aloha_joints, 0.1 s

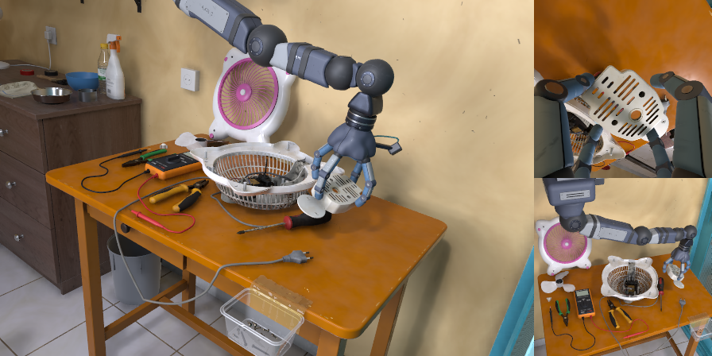R joints 1 61 32 2 -101 96, 541 -10 939, -15 1 -99, -15 -99 1, 112, tips 0 -63 146, 61 0 147, 0 64 146, -60 0 147. Torso joints 418. Base. Camera 881 -819 1310, -50 77 -39, 81 58 10
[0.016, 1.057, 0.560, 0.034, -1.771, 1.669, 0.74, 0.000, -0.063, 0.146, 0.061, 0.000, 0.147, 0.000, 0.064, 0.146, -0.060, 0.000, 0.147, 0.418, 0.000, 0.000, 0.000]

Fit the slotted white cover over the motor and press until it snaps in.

[0.016, 1.062, 0.528, 0.039, -1.744, 1.664, 0.64, 0.000, -0.061, 0.146, 0.061, 0.000, 0.146, 0.000, 0.062, 0.147, -0.060, 0.000, 0.146, 0.444, 0.000, 0.000, 0.000]
